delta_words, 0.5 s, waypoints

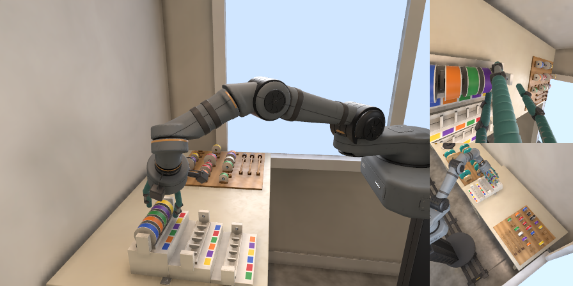R -156 437 759, -18 82 54, -64 -52 56, 79. Base. Camera 556, -1 32 95, 100 3 0

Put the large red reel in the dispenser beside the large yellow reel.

R right 12 up 31 away 15 B500500500
